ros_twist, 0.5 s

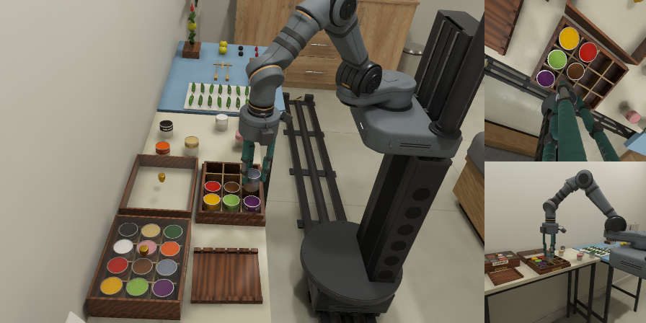R 490 303 105, 1 0 -100, 97 -25 1, 43. Base. Camera 560 1183 802, -4 -80 -60, -100 -1 7

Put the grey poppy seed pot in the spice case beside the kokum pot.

twist: {linear: {x: -0.004, y: 0.003, z: -0.078}, angular: {x: -0.02, y: 0.00, z: 0.00}}
gripper: {position: 0.040}
cmd_vel: {linear: {x: 0.000, y: 0.000}, angular: {z: 0.000}}
